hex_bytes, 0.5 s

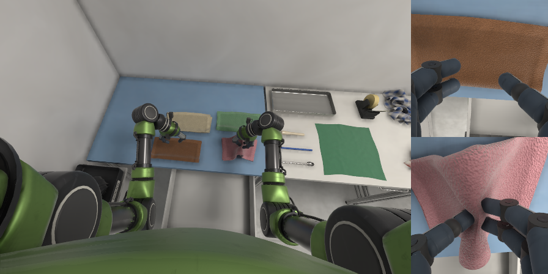R 185 820 373, 0 100 1, 99 0 -10, 4, tips 0 -13 144, 12 10 145, -12 7 146. L -153 781 379, 0 100 5, 99 0 -10, 40, tips 0 29 145, 12 -28 147, -12 -28 146. Base. Head 6 63. Camera 1692, 0 89 45, 100 0 0

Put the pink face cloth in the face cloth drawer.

7DB7F851280E8837FAFFF800800800800800800800800800800800800800800800AF1800800800800800800800800800800800800800800
